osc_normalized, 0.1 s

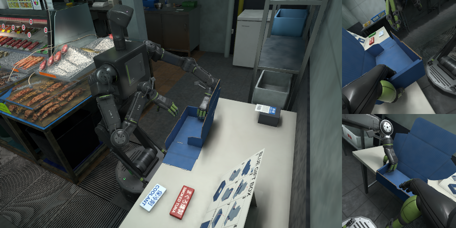R 296 -16 130, -11 21 -97, 96 28 -5, 96, tips 15 -11 123, 21 104 125, 4 106 126, -12 104 122, -28 100 105. L 444 152 25, -16 4 -99, -2 100 4, 4, tips 17 -41 123, 21 -60 126, 4 -60 124, -13 -60 120, -27 -57 109. Base. Camera 849 -871 870, -42 68 -60, 88 48 -7

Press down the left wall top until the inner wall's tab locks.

[0.026, -0.030, -0.005, 0.018, 0.022, 0.014, -0.70, 0.000, 0.051, 0.005, 0.000, -0.043, 0.004, 0.000, -0.039, 0.000, 0.001, -0.039, 0.001, 0.004, -0.050, 0.025, 0.002, -0.008, 0.015, -0.005, -0.001, 0.016, 1.00, 0.000, 0.047, 0.020, 0.003, -0.038, 0.016, 0.000, -0.006, -0.001, 0.000, 0.000, 0.000, 0.000, 0.000, 0.000, 0.000, 0.000, 0.000]
